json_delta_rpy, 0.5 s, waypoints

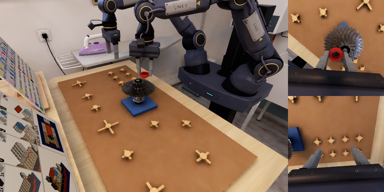R 556 -310 193, -1 -2 -100, 0 -100 2, 80. L 536 -40 189, -1 0 -100, 67 -74 -1, 38. Base. Camera 879 460 482, -46 -68 -56, -83 56 0

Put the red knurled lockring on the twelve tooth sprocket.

{"right": {"position": {"x": 0.6, "y": 0.6, "z": 0.2}}, "left": {"position": {"x": 19.3, "y": -21.6, "z": -17.2}, "rotation": {"roll": 0.0, "pitch": -0.5, "yaw": 5.7}, "grip": 0.00}, "base": {"forward": 0.0, "left": -1.0, "turn_left": 0.0}}
